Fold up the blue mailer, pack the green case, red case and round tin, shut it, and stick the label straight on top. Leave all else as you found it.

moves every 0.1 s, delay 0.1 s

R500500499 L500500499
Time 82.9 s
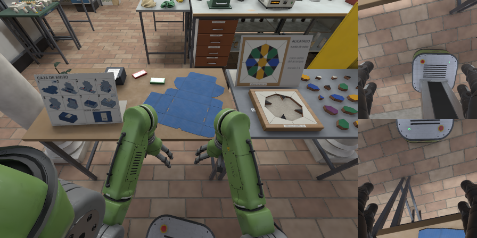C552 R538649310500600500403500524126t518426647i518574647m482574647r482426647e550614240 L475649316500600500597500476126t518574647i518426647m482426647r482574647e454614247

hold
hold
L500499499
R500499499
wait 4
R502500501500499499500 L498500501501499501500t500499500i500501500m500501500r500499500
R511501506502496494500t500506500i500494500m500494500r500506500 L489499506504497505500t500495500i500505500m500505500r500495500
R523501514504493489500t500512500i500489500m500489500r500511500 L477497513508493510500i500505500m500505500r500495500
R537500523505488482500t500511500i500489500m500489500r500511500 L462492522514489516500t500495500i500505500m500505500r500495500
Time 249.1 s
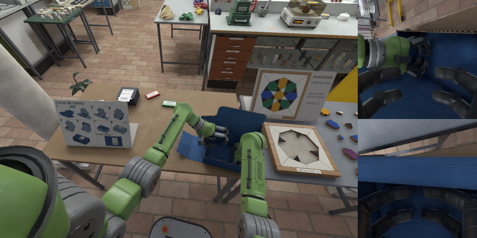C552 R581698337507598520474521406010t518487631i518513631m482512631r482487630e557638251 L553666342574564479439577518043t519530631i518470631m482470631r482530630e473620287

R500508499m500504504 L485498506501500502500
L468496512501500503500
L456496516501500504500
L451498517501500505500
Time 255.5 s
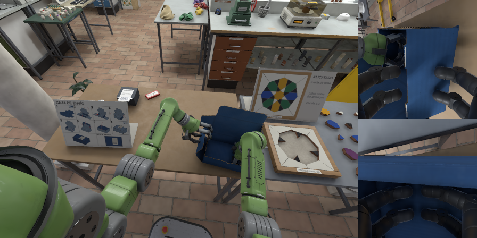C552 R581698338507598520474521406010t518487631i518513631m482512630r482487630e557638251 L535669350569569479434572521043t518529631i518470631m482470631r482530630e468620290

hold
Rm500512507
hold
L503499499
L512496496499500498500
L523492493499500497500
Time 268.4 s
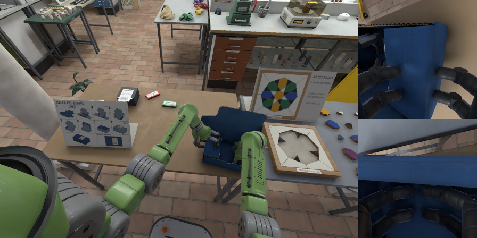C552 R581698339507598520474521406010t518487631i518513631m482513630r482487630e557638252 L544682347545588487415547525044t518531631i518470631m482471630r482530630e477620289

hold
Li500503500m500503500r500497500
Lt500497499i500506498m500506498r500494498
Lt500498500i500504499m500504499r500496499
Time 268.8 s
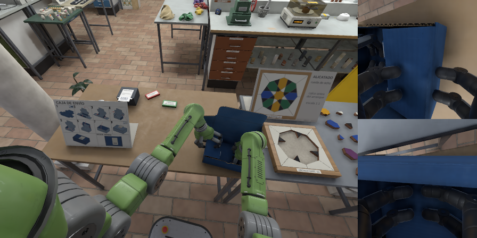C552 R581698339507598520474521406010t518487631i518513630m482513630r482487630e557638252 L544682347542590488414544526041t518530631i518473630m482473630r482529630e478619290

L501503500501500504500t500497499i500504499m500503499r500495499
L503507500503500509500t500498499i500501500m500501500r500497500
Rm500514510 L503511499504500513500t500499500m500500501
Ri500501501 L503515498504500515500i500499501r500499501
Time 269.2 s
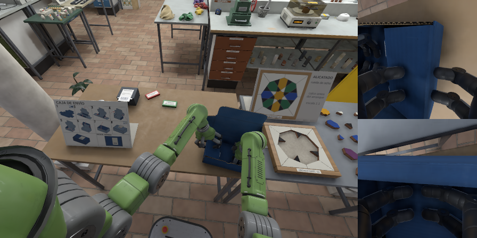C552 R581698339507598520474521406010t518487631i518513630m482513630r482487630e558638252 L544684348532594491410533527037t518528630i518476629m482475629r482528630e481618290

L503517499504500515500t500500501m500499501
L503518499504500515500
L502519499504500514500
L501517499503500512500
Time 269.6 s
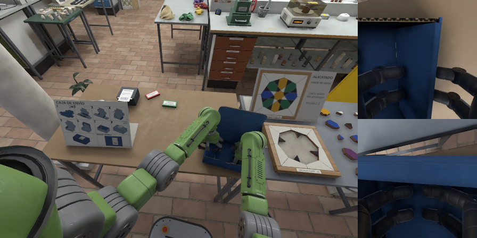C552 R581698339507598520474521406010t518487631i518513631m482513631r482487630e557638252 L544691348511599497405512528038t518529631i518475630m482475630r482529631e488617292

Ri500500499 L501511499502500507500
Ri500500499
Ri500500499 Lt500500499
Ri500500501 Li500499500
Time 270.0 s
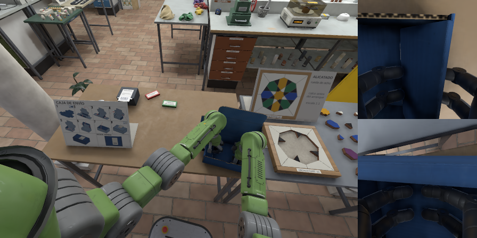C552 R581698339507598520474521406010t518487631i518513630m482513631r482487630e557638252 L544693348505600499404505528039t518529631i518474630m482474630r482529631e490616292

Ri500500501 Lt500499500i500502500m500502500r500496499
Rm500515509 L499502500t500493498i500510496m500510496r500487495
L498502500499500498500t500491497i500513495m500513495r500485494
L497502501499500497500t500490497i500513495m500513495r500484494
L498501500499500497500t500491498r500484495
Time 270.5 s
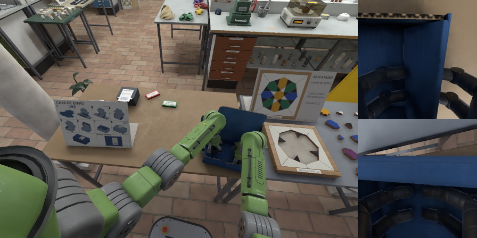C552 R581698338507598520474521406010t518487631i518513631m482513631r482487630e557638252 L543694348507600498404507528025t518524629i518483627m482483627r482523629e489617292

L499500500499500498500t500491498i500506499m500506499r500485495
L500500500499501498500t500492498i500506499m500507499r500485494
L500500500499501497500t500491497i500508498m500509498r500484493
Li500509497m500509497r500484493
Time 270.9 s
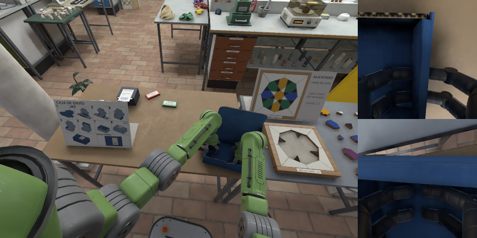C552 R581698338507598520474521406010t518487631i518513631m482513631r482487630e558638251 L541694348510599497405510529013t518517628i518488627m482488627r482517628e487618292

L501499500500500498500t500493497i500509496m500509496
L501499500500500497500t500493497i500510495m500510495r500484492
L500498500499500497500t500493496m500511494r500484491
L500497500499500497500t500493496i500511493m500512493r500484490
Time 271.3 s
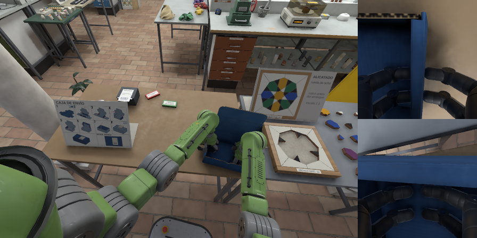C552 R581698338507598520474521406010t518487631i518513631m482513631r482487630e557638251 L541694348513599497405514528010t518515628i518489628m482489628r482515628e486619291

L500496500i500512493m500512492r500483490
L500495500500500497500t500492495i500513492m500513491r500483489
L500494500499500497500i500514491m500514490r500482488
L500494501499500497500t500492495i500514490r500481488
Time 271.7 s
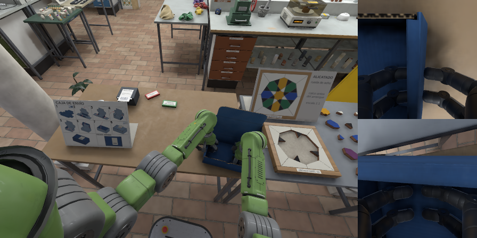C552 R581698338507598520474521406010t518487631i518513631m482514631r482487630e557638251 L540694348516599495405517528009t518514628i518489628m482489628r482514628e484619291

Rm500514508 Lt500491494i500515489m500515489r500481487
Lm500516489r500480487
Lt500491494i500516488m500517488r500480486
Rm500514509 L500496500
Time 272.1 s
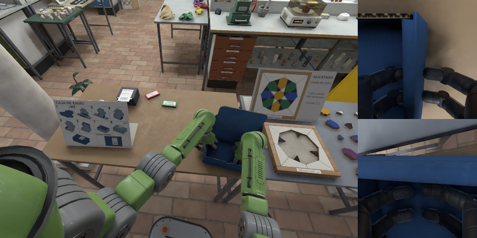C552 R581698338507598520474521406010t518487631i518513631m482513630r482487630e557638251 L540693348517598495406518528008t519514628i518490628m482489628r482514628e484619291

hold
Lm500516488
hold
Rm500513509
Lt500490494i500518487m500518487r500479485
L500496500500501498500t500489493i500519486m500519486r500478484
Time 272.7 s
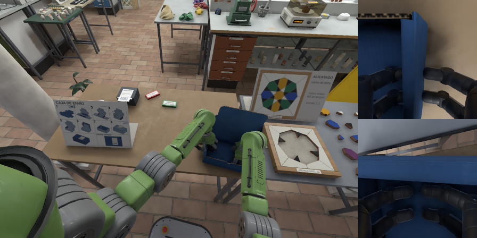C552 R581698338506598520474521406010t518487631i518513631m482513630r482487630e557638251 L540693348517598495406518528008t519514628i518490628m482490628r482514628e484619291

L500495500499501497500m500519485
L499494500499500497500r500478483
L500495500499500497500m500518486r500478484
L500496500
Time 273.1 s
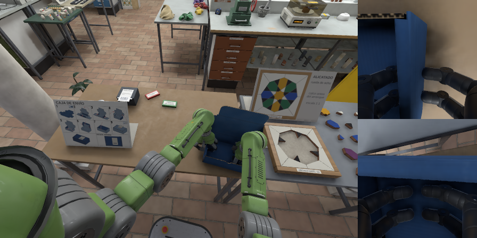C552 R581698338506598520474521406010t518487631i518513631m482513630r482487630e557638251 L540693348520598494406521528006t519512627i518491628m482491628r482513627e483619291

L500496501500500498500
Rm500513510 Lt500491494
Lm500518485
Lt500492496i500516488m500516487r500481487
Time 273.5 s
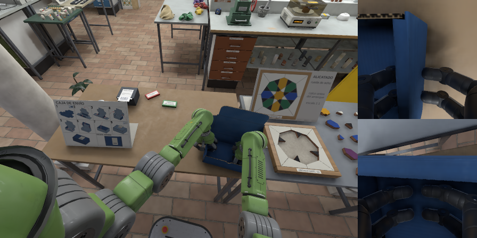C552 R581698338506598520474521406010t518487631i518513631m482513630r482487630e557638251 L540693348521598494406522528006t519512627i518491628m482491628r482513627e483619291

L500499500500500501500t500495497i500513490m500513489r500484489
L500502500501500503500t500496498i500511491m500511491r500486491
L500504500501500504500t500498499i500509493m500509493r500487493
L500505499501500503500i500508494m500508493r500489493
Lt499499499i500507495m500507494r500489493
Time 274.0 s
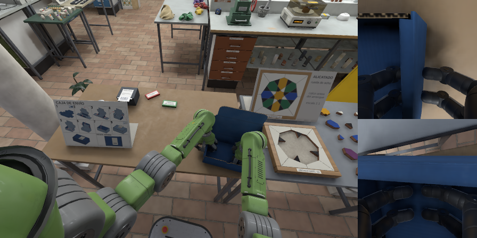C552 R581698338506598520474521406010t518487631i518513631m482513631r482487630e557638251 L540694348517598495406517528006t519513628i518491628m482491628r482513628e484619291

L500502499t499499500i500506496m500506495r500490494
Li500505496
Lt500500501m500505496r500491495
L499502499500501501500
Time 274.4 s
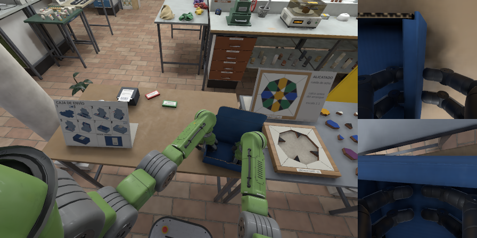C552 R581698339507598520474521406010t518487631i518513631m482512631r482487630e557638252 L540695349516599496405516528006t518513628i518491627m482491627r482513627e485619292

Rm500515509 L500504499501501502500i500504497
L500506499501500504500m500505497
L500508499501500505500r500492497
Ri500501500 L500509499501501504500m500504498
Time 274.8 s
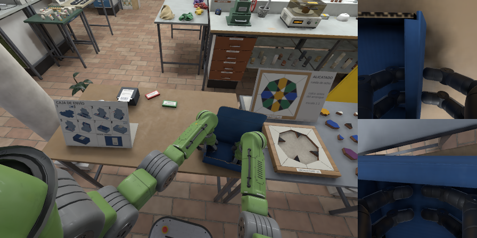C552 R581698339507598520474522406010t518487631i518513631m482512631r482487630e557638252 L540695349511599498405511528006t518514628i518491626m482491626r482513626e487619292

L500509499500501503500i500503499
L499508499
Rm500516509 Lt500499499
Li500503500
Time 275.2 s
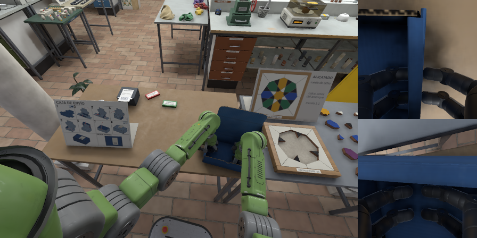C552 R581698339507598520474521406010t518487631i518513631m482512631r482487630e557638252 L540696349509600499404509528006t518513628i518491626m482491626r482513626e487618292

Li500502500m500503499r500494498
L499505499t500500501i500501500m500501500r500498500
L499504498i500500499m500499500r500501500
L499501498t500502500i500499499m500499500
Rm500516509 L499498499t500502500i500498500m500498500r500502500
L499493500499500499500t500503500i500498500m500498500r500502500
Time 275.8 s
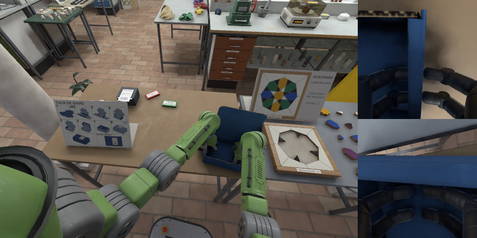C552 R581698339507598520474521406011t518487631i518514631m482513631r482487630e557638252 L540696349508600498405509529010t518515628i518489626m482489627r482514626e487618292

L500489500t500505501i500494501m500494501r500505501
L500491500i500492502m500492502r500506502
L499497500500500499500t500503501i500491503m500491503r500504503
Rm500516508 L499500500i500492503m500492503r500502503
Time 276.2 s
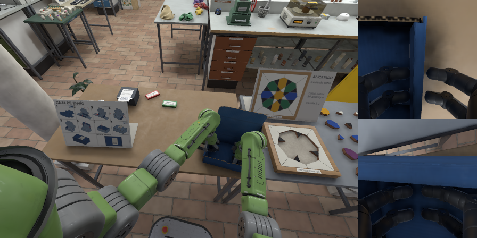C552 R581698339507598520474521406011t518487631i518514631m482513631r482487630e557638252 L540693349510599498405510528023t518520629i518481629m482481629r482520628e486618291

Lt500501501i500494503m500494503
hold
Ri500499500 Li500499502
Lm500501500
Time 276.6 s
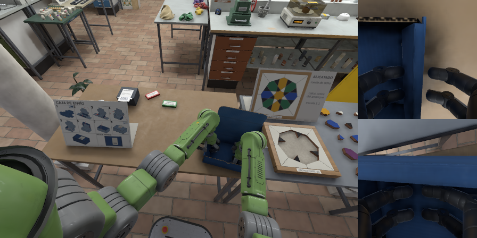C552 R581698339507598520474521406011t518487631i518514631m482513631r482487630e557638252 L540693349510599498405511528030t518521630i518475632m482475632r482520630e486618291

Li500502500m500502500
Lm500503500
Rm500516509 Li500503499m500503500
Li500504499m500504499
Li500504499
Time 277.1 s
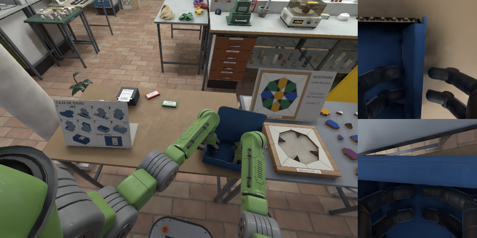C552 R581698339507598520474521406010t518487631i518513630m482513630r482487630e557638252 L540693349510599498405511528029t518521630i518476632m482476632r482520630e486618291

Li500504499m500504499
hold
Lm500503499
hold
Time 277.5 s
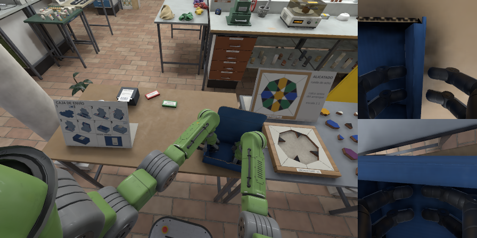C552 R581698339507598520474521406010t518487631i518513630m482513631r482487630e557638252 L540693349510599498405511528026t518521630i518479631m482479631r482520630e486618291

Li500502498
L498501496501500498500
L496501489504499494500
L494501484506499492500m500502499
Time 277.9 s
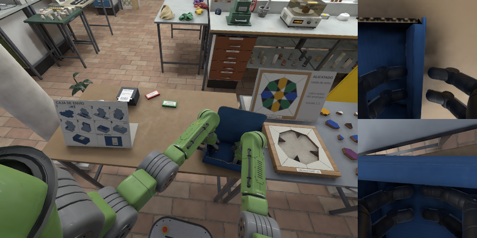C552 R581698339507598520474521406010t518487631i518513630m482513631r482487630e557638251 L540693347512599499405512528025t518521630i518480630m482480631r482520630e483620287

L494500483507499491500m500501499
L496500488506499492500i500501500
hold
L500500499
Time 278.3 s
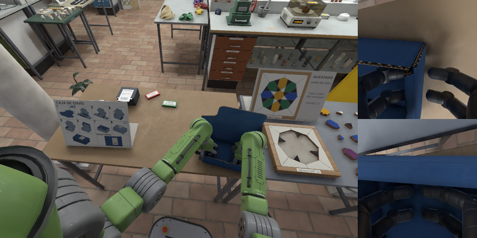C552 R581698339507598520473521406010t518487631i518513630m482513631r482487630e557638252 L538693342524597508406521528025t518521630i518480630m482480630r482520630e475625278

Ri500501500 L500501500i500501500
Li500500501
hold
R498508496500502499500t500501500i500499500m500503503r500501500 Lt500495500m500500501r500496500
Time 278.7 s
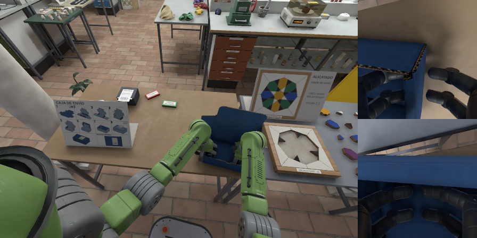C552 R581698339507598520474521406010t518487631i518513630m482513631r482487630e557638252 L538693342524597508406521528025t518521630i518479631m482480630r482520630e475625278

R497500497500504500500t500505498i500493497m500494498r500507497 L500501500499500499500
R494491499500510503500t500509495i500487493m500488493r500512493 L500501500499500498500r500495500
R489484501501518507500t500510494i500485491m500484490r500515491 Lt500497500r500495500
R486480502502524510500t500498502i500504503m500503502r500496503 Lt500502500
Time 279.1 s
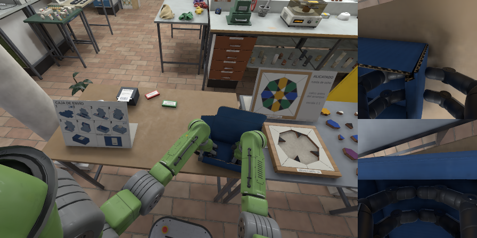C552 R578695338504598520459520411000t518493627i518505627m482506627r482494626e556637250 L538693341525597507407523528021t518516631i518479631m482479631r482515630e474625276

R484482503502528512500 Lr500495500
R484483504501528513500 Lt500499498i500506497m500506497r500496498
R485483505500527515500m500502501 Lt500491495i500516492m500516492r500486492
R486483506499526518500 Lt500485491i500524485m500524485r500479485
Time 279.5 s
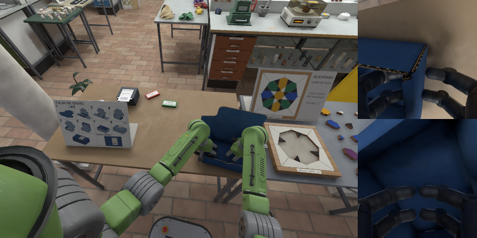C552 R572688340494597522425510435004t518490630i518510630m482510630r482490630e557635252 L538693341525596507407523528014t518514628i518484629m482484629r482512629e474625277

R487483507498525520500 Lt500486492i500521486m500522485r500479484
R487482507497525520500 Lt500490495i500516490m500519488r500481487
R486482507497525521500 Lm500517489
R484482508497524521500 Li500515491m500516490
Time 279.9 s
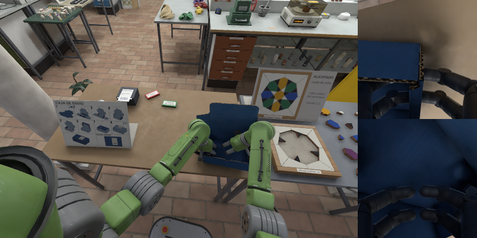C552 R566680343475594524407484467005t518490630i518511630m482510630r482489630e559631254 L538693341525597507407522528005t518510627i518489626m482488627r482510628e474625277

R482483509496523522500 Lr500481486
R476484513495521522500
R468486517494519523500
R461487522494517525500
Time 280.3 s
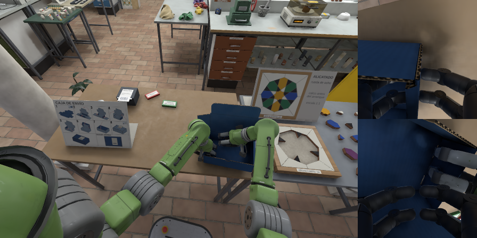C552 R555673349455584530412453499005t518490630i518511630m482510630r482489630e560628258 L538693341525597507407522528005t518510627i518489627m482488627r482509628e474625277

R458489522494516525500
R460494520495514522500
R465502515498509518500 L499499499
R475506509500505512500
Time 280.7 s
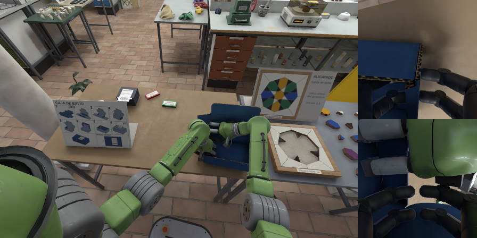C552 R538671358436569534433428518005t518490630i518511630m482510630r482489630e559627261 L538693341525597507407522528005t518510627i518489627m482488627r482509628e474625276

R488503503
hold
hold
R500500499
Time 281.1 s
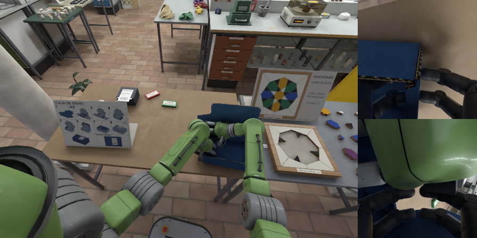C552 R535672359434566536436425519005t518490630i518511630m482510630r482489630e559628262 L538693341525597507407522528005t518510627i518489627m482488627r482509628e474625277

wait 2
L499498499
R500499498
Lt501491494i500515491m500516491r500480485
R499499499500500501500
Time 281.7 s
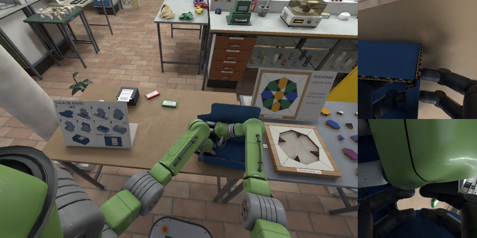C552 R536672359434566536436425519005t518490630i518511630m482510630r482489630e559628261 L538693341525597507407522528005t518510627i518489627m482488627r482509628e474625276

hold
Re500494502 L499499499t500492494i500514492m500514492r500482487e500493500
R501497500 L499499499501500502500t499495496i500510495m500510495r500486490e502493501
R501495501501500500500 L499500499502500503500t499497497i500507497m500507497r500488492
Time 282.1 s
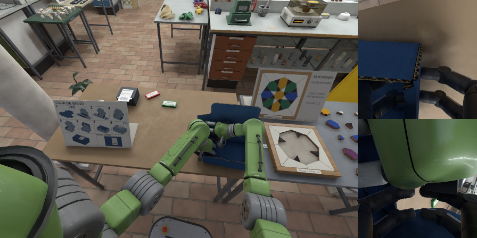C552 R535673359433565536437425519005t518490630i518511630m482510630r482489630e559628262 L538694341525597507407522528005t519510627i518489627m482488628r482510628e475625276

R501496501 L500501498501500503500t499498498i500505498m500505498r500490493
R500495500 L500499499501500502500t500499499i500504499m500504498r500491494
Li500502499m500503498r500492494
R499499499 Lt500499500i500502500m500503499r500493495
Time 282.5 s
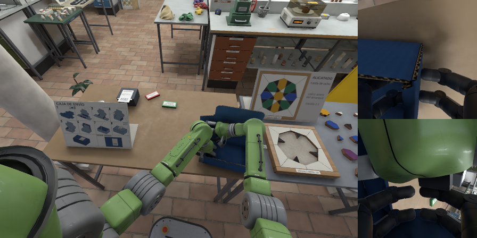C552 R536671360433565537437424519005t518490630i518511630m482510630r482489630e559628262 L538695341521597509406518528006t518511627i518489627m482487628r482509628e475625277

L499499499500500500500t501500500i500501500m500503499
Lm500503499r500494496
Lr500495496
Lt499500500m500502499
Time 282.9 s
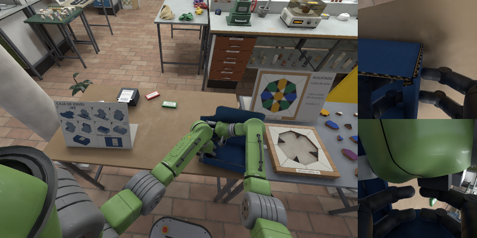C552 R536671360433565537437425519005t518490630i518511630m482510630r482489630e559628262 L538695341521597509406517528007t519511627i518488628m482487628r482509628e476625277

R499500499500499501500 Lt499500500r500495497
R498502500500498505500 Li500501499
R498503500500498509500
R499504500501498507500
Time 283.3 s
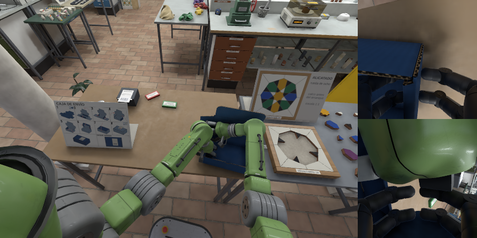C552 R535672360428560535442420517005t518490630i518511630m482510630r482489630e560628264 L538695341521597509406517528007t518511627i518488628m482487628r482509628e476625277

R500506500 L500501499r500496497
R499506499
R499505499 L499500499i500501500
R499505499t500498501
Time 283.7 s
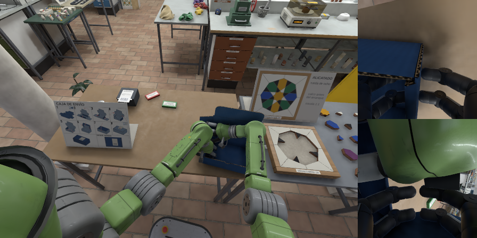C552 R535674361426558535444419516002t518492629i518511630m482510630r482489630e561628265 L537695341520598509406517528008t518511627i518488628m482487629r482509628e475625277

R499505499t500496502 Lt500496499i500505499m500506499r500492497
R499505499
Rt500494503 Lm500506498r500492497
Rt500494504r500499501 Li500505498m500506497
R499505499500500501500t500493504 Lr500492496
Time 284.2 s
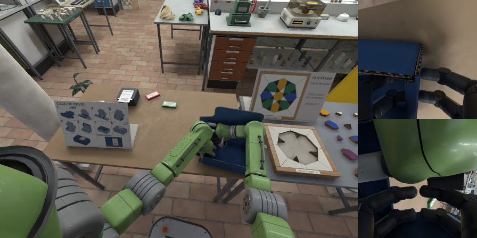C552 R536675361427558535444419517002t518493629i518511630m482510630r482490630e561628266 L538695342521597509406517528006t518510628i518488629m482487630r482509629e476625277

Rt500492504
Rt500491504 Li500505497
R498505499t500491505
Rt500490505r500498501 Lt500497499
L501499501
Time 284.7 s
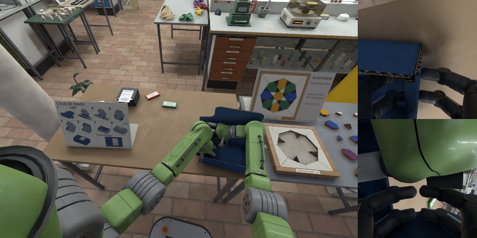C552 R536674361427558535444419517003t519492629i518511630m482510630r482490631e561628266 L538695342521597509406517528006t518510628i518488629m482487630r482509629e476625278

Rt500490505
Rt500490505
Rt500490505 Lm500507496
hold
R499507498t500490505r500501500 L501500500
R499508498t500489505 L501501500
R500510498
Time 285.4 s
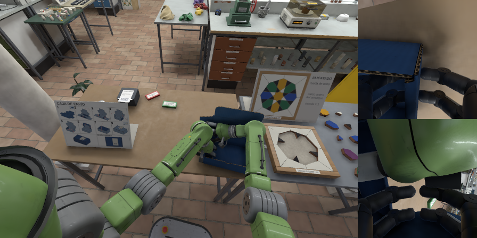C552 R536674362427558535444419517004t519491630i518511630m482510630r482489631e562628266 L538695342520597509406517528005t518510628i518488629m482487630r482509629e476625278

R500511498 L500502500
hold
hold
Rt500487506
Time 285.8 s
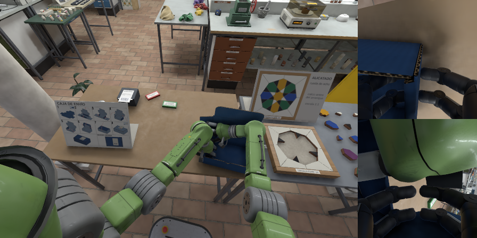C552 R536675362427559535444419517003t519492630i518511630m482510630r482490631e562628267 L538696342521597509406517528005t518510628i518488629m482487630r482509628e476625278

Li500506497r500493498
Rt499486506
Lt500498499i500505497m500506497r500494498
R499507498t499485506 L501501500t500499500i500502499m500503499r500497499
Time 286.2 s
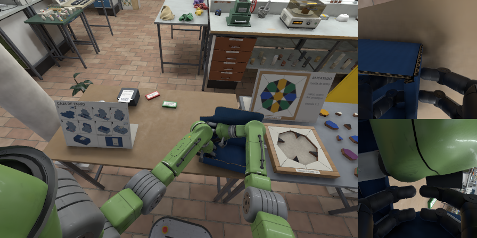C552 R536675362427559535444419517003t518491630i518511630m482510630r482490631e562628267 L538695342521597509406517528005t518510628i518488629m482487630r482509629e476625278

R499504498 L501499500t500501500i500499500m500499500r500500499
R499502499t500485506 Lr500501500
R500501499 Lt500501500i500499500
Lr500501500
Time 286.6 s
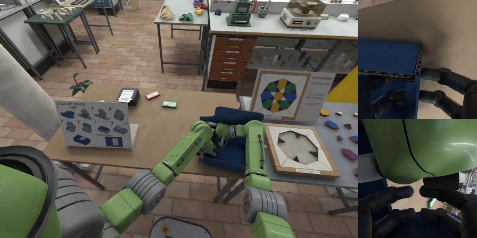C552 R535674361427559535444419518008t518487632i518511630m482510630r482490631e561628266 L538695342521597509406517528008t518511628i518487629m482486630r482510629e476625278

R501503498t500491503
R501505498t500493502
R501507498
R501509498t500494502
